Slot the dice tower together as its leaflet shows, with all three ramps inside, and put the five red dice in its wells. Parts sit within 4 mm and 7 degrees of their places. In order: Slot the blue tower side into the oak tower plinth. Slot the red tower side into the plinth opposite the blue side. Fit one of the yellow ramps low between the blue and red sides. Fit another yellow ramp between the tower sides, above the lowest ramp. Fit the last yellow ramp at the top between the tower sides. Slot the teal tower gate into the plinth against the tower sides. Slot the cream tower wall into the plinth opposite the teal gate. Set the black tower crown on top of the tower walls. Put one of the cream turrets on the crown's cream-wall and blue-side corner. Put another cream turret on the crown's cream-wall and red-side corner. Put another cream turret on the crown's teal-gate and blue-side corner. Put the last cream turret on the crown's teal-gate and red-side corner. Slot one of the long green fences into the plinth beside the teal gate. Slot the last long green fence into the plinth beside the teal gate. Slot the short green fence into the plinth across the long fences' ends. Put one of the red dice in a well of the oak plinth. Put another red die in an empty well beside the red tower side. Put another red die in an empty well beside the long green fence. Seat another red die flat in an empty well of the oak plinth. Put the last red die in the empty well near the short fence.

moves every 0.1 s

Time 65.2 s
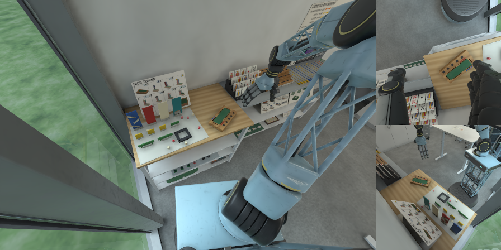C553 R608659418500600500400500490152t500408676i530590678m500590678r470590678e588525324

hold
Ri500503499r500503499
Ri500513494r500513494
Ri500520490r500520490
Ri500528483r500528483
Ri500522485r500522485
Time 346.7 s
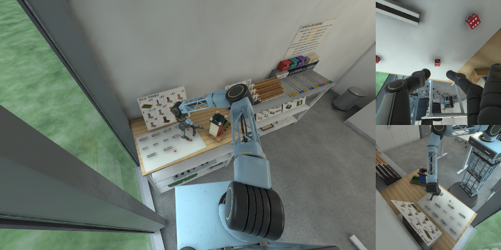C553 R505758414532591473575494566038t500468676i530621660m500530678r470623659e566631390

R506497494523504519500
R507498493525504521500e567474481
R506501493523504520500e560482480
R504503494520503517500e548493482
R502503496515503512500e532499487
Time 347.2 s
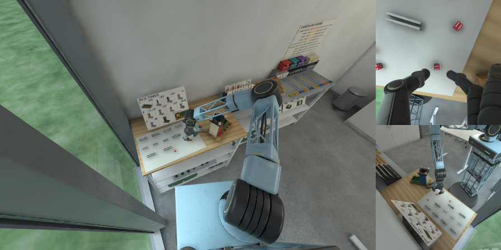C553 R507758412502600508580493559039t500468676i530621660m500530678r470623659e593620383

R501503497510502508500i500505496e522501491
R501502499506501505500
Ri500503497
R500501500
hold
hold
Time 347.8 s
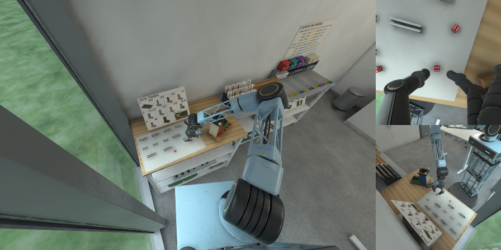C553 R507760411496599516581494558039t500468676i530625657m500530678r470623659e600621380

hold
hold
R499505499500501500500t500503500m500496500r500502498
R499510499501502501500t500506500m500493500
R499514499t500510500m500490500
R500514500t500511500m500489500
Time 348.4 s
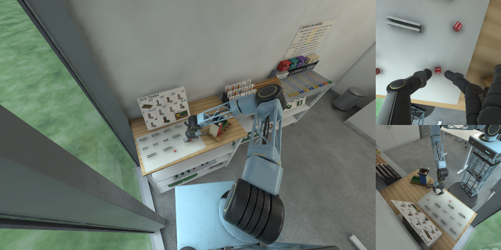C553 R506764411496599516582494556025t500474676i530625657m500523678r470622659e599624380

R499511500t500502500m500498499
R500507500t500504499i500496504m500493498r500500499
R500503500t500501500i500500501m500498500r500503497
Rt500504500m500497500
Rt500504501m500498501
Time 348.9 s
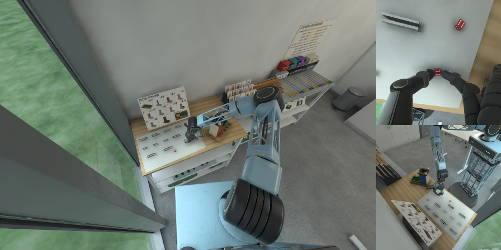C553 R506766411496599516582494556015t500479676i530624658m500517678r470621661e598626381

Rt500504500
Rt500501499i500499500m500496499r500503497
Rt500502498i500496503m500494497r500499501
Rt500504498i500494505m500492497r500496503
Ri500496503r500496503
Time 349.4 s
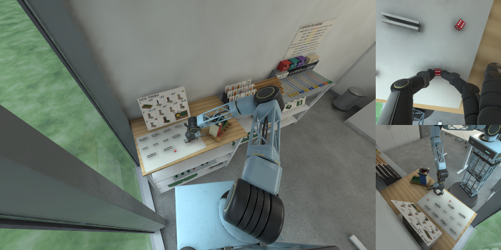C553 R506766411496599516582494556012t500480675i530615665m500515677r470618663e598626381

Ri500499501m500494499r500496503
Rr500494504
R500498500t500504499i500501499r500494504
R500496500
R500492500r500495503e504497498
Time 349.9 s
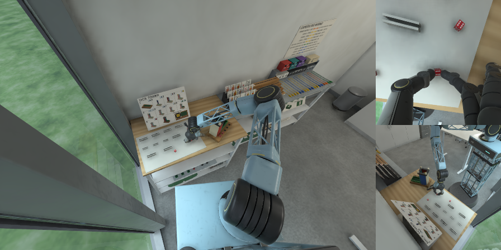C553 R506765411496599517582494556012t500480675i530613666m500516678r470611668e598626381

R500488499i500498501r500495503
R501486499i500497502m500493497r500495503
R500485500i500496503
R500491500i500496503
R499495500
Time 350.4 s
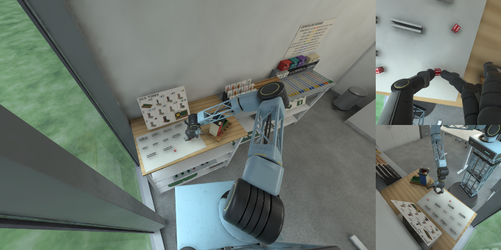C553 R507758411496599517582494556012t500480675i530609669m500515678r470606671e600620380

Ri500500499m500494498
hold
Ri500500499
Ri500497502
hold
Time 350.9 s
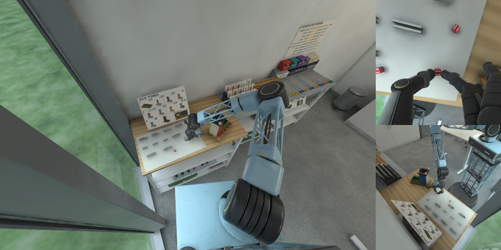C553 R506758411496599516582494556012t500480675i530607670m500515678r470606671e600620380

R500496500
R498488499
R497475499500499501500
R496463497500498501500e506473494
R498451497501498501500e510465490
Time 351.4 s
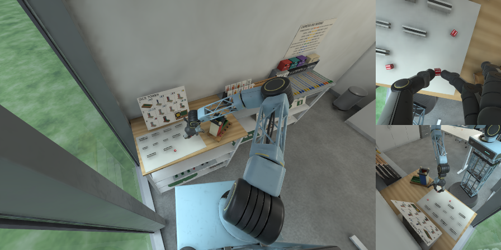C553 R505746410494598517582495558012t500480675i530606671m500515678r470605671e601613378

R500442497501498501500e512456486
R506436499501498501500e514451481
R512435500500497501500e518451476
R521437502500497501500e525454470
R528440505e528458466
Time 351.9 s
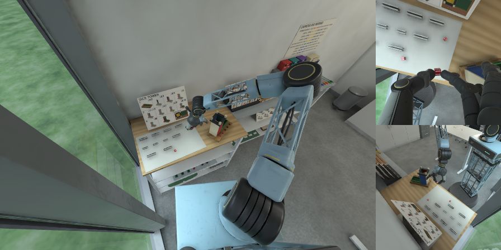C553 R511715410492598519579495561012t500480675i530605671m500515678r470605671e609590368

R537445507500498501500e533463461
R544451510500497501500e537470457
R551459512500497502500e540479455
R557467514500498502500e540488456
R561477516500498501500e539496458
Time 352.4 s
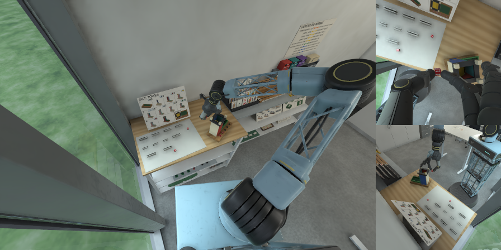C553 R535694416489597519577496564012t500480675i530605671m500515678r470605671e627576347

R564486517500498501500e536504462
R564496519500497501500e534512467
R565505519500498501500e532518471
R563515519501498501500
R560523519501498501500
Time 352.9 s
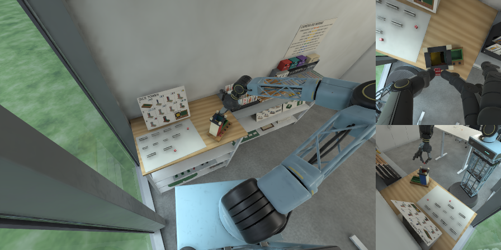C553 R566695425486597519574497567012t500480675i530605671m500515678r470605671e644582331

R554532518501497501500
R548542517
R539550516501498501500
R529557514501498501500
R518562510501498501500e507547508
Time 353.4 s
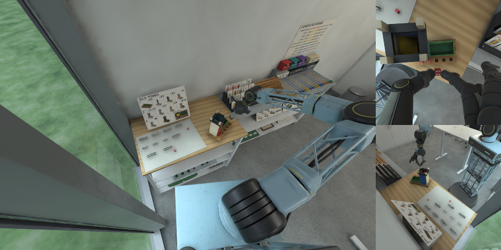C553 R587718433482597519571499571012t500480675i530605671m500515678r470605671e652601328

R506565507502498500500m500493497e502546512
R497565505502497500500
R490562502
R488554501501498501500
R489544499
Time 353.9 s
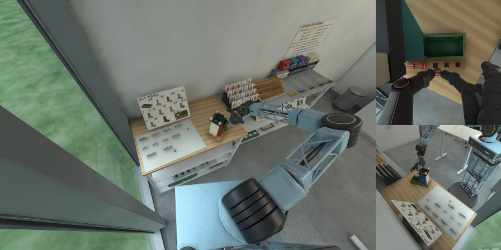C553 R585748435480596519568500574012t500480675i530605671m500515678r470605671e652623335

R492532499501499500500
R495521499501499500500
R498512500
R500506500
R500502500
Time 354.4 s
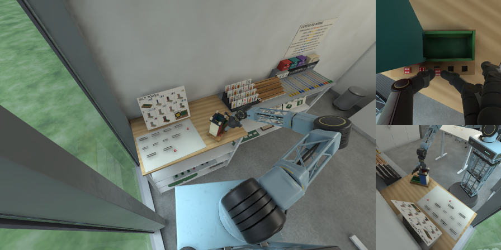C553 R583757435479596520567499574012t500480675i530605671m500515678r470605671e650630337

hold
hold
hold
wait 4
R498503500
R497505500e501507501
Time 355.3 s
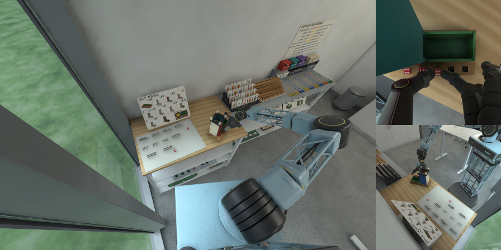C553 R583757435479596520567499574012t500480675i530605671m500515678r470605671e650630337

R497506500
R499504500
R500502499
R500502499
R501501500
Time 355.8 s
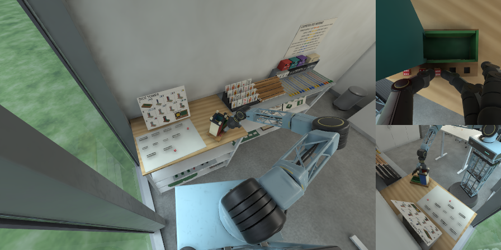C553 R583758435479596520567499574011t500480675i530605671m500515678r470605671e650632337

hold
R501501500
hold
hold
R500501500
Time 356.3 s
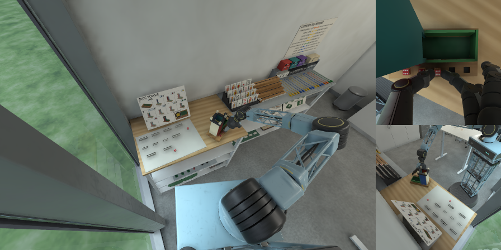C553 R583759435479596520567499574011t500480675i530605671m500515678r470605671e650632337

hold
hold
R500497500
R500494500
R500494500
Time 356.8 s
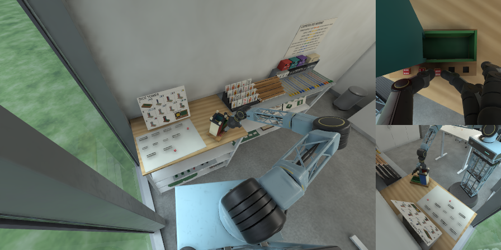C553 R583757435479596520567499574012t500480676i530605671m500515678r470605671e650631337

hold
hold
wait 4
R499501500
R499502501
R499504501
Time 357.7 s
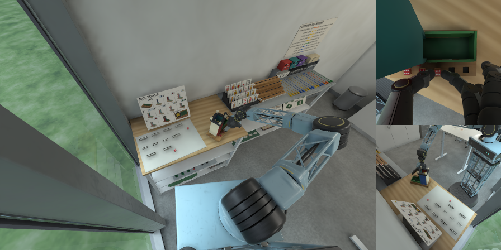C553 R583757435479596520567499574012t500480676i530605671m500515678r470605671e650631337

R499504500
hold
R500501500
R501501500
R502500500
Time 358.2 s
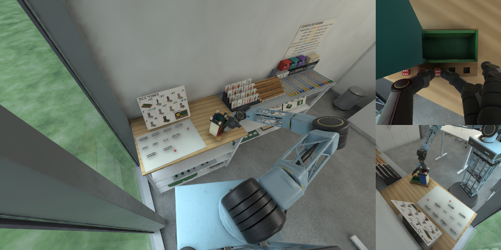C553 R583759435479596520567499574011t500480675i530605671m500515678r470605671e650632338

hold
hold
R500501500
hold
R500501500
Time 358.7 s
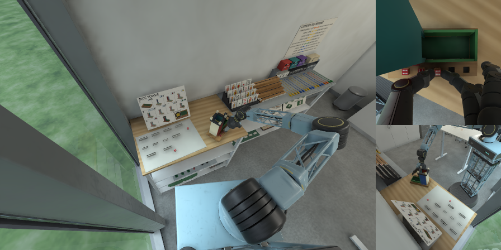C553 R583759435479596520567499574012t500480676i530605671m500515678r470605671e650632337

hold
hold
R500497500
R500494500
R500494500
hold
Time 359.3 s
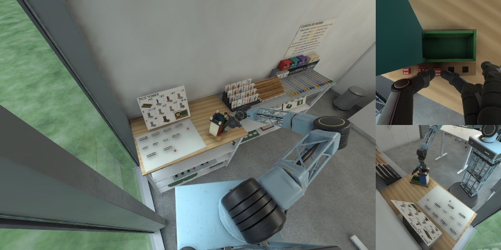C553 R583757435479596520567499574012t500480676i530605671m500515678r470605671e650631337

R500499500
hold
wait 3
R499501499
R498503499
R498504499
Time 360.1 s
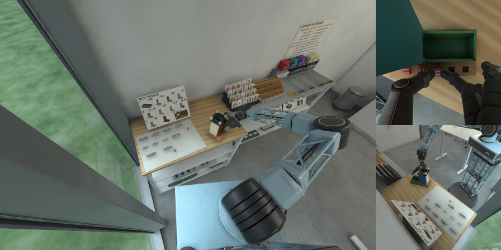C553 R583757435479596520567499574012t500480676i530605671m500515678r470605671e650631337

R499504500
hold
R500501500
hold
R501501500
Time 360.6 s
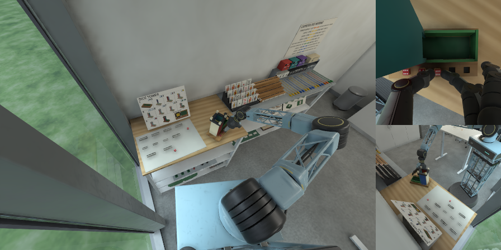C553 R583759435479596520567499574011t500480676i530605671m500515678r470605671e650631337

hold
hold
R500501500
R500502500
hold
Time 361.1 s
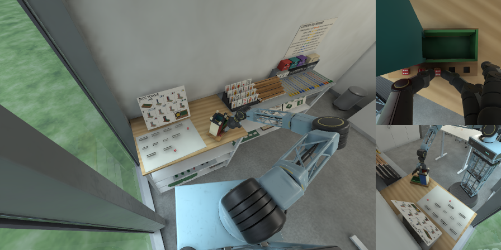C553 R583759435479596520567499574011t500480675i530605671m500515678r470605671e650632337

hold
R500500500
hold
hold
hold
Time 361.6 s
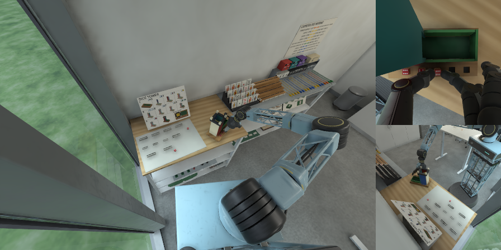C553 R583759435479596520567499574011t500480675i530605671m500515678r470605671e650631337

Rt500502500m500496499
Rt500501500m500499500
Rt500499500m500501500
hold
Rt500498500m500501500
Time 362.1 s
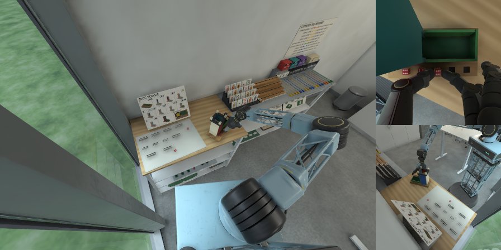C553 R583759435479596520567499574014t500480676i530605671m500517678r470605671e650631337

hold
Rt500496500m500502499
hold
Rt500496500
Rm500501500
R500498500
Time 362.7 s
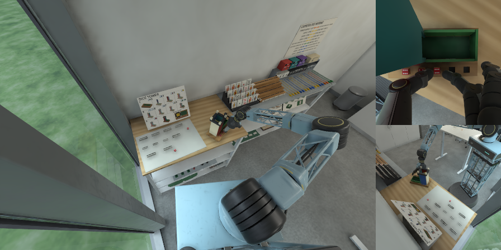C553 R583759435479596520567499574020t500476675i530605671m500519677r470605671e650631337

R500491500
R500486500i500501499r500501499
R500484500t500501500i500510493m500502500r500510494
R501488500t500502500i500514490r500514491
R501494500i500514490r500514490
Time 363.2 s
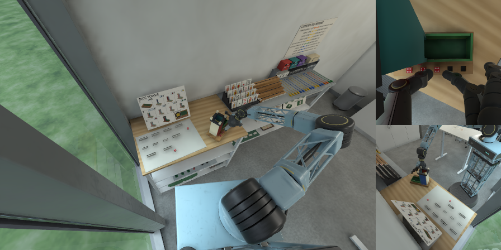C553 R583753435479596520567499574021t500476675i530613666m500520678r470614666e651627337

Ri500510492r500509493
Ri500506495r500505495
Ri500504497r500504496
R500499500t500498501m500502501
R501492499t500494501m500506501
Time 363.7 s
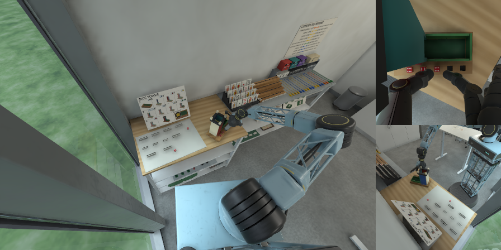C553 R583753435479596520567499574021t500477675i530625657m500521678r470624658e651627337

R503483499500500499500t500491500m500509500r500501499
R506470497499501498500t500492500m500508500
R508458496499501498500
R507445495498501497500e504463488
R504437492498501497500e502457487
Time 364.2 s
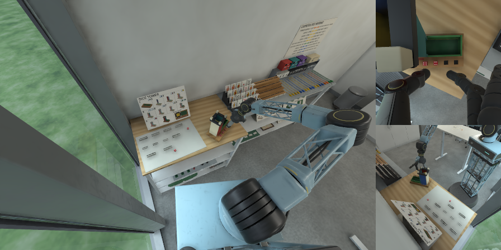C553 R586736433482597519568498573039t500468676i530624657m500530678r470624657e652614333

R497433492498501497500
R490433491498501497500
R476437490497501497500
R464443489497501497500
R450455489497500498500
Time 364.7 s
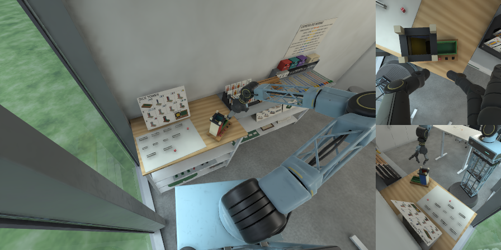C553 R579705428488598517570496572040t500468676i530624657m500530678r470624657e648590330

R441468488497500498500e473472521
R435483486497501497500e469480529
R431494486497501497500
R431505485
R433513485498500498500
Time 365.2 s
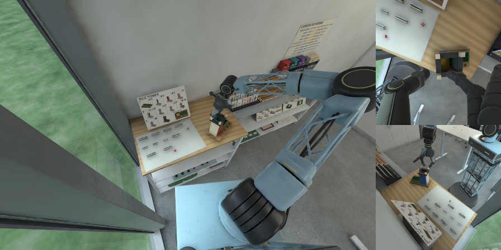C553 R547696421493599513570495571040t500468676i530624657m500530678r470624657e632579344

R436520483498501498500
R437524483498501498500e458509542
R439530482498501498500e458515541
R442533481499501498500e455519540
R444536480499501498500e454522538
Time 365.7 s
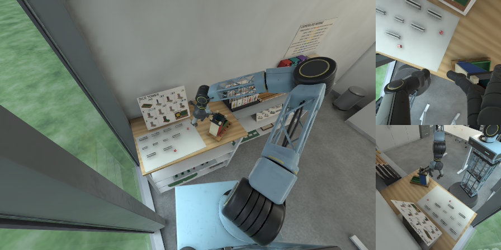C553 R516710412498599510572495570040t500468676i530624657m500530678r470624657e610583365

R445537479499500498500e454525536
R448540478499500498500
R452543477499500498500
R455546475
R457547474e457540524
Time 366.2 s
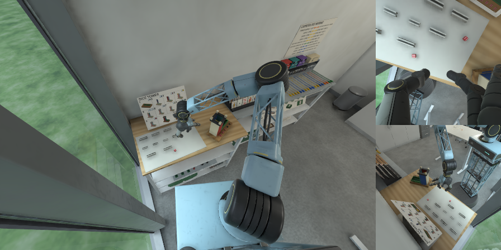C553 R491730401502600508572494569040t500468676i530624657m500530678r470624657e586597382

R461548473
R466547474
R474541476
R481534479
R489524486e488524504
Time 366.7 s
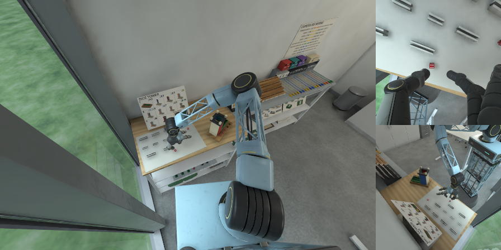C553 R476753389502600508572493569040t500468676i530624657m500530678r470624657e568615389

R494516491e495518502
R497508495e499510501
R499503498e497500501
Re499501500
hold
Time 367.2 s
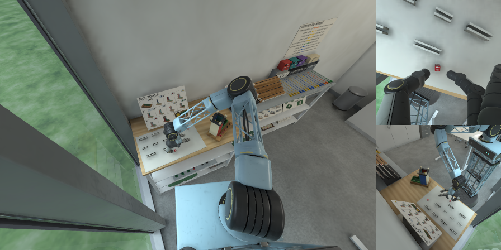C552 R474757386501600508572493569040t500468676i530624657m500530678r470624657e566620390

hold
hold
hold
R500505500t500501500m500499500
R500510501500501501500t500505500m500495500
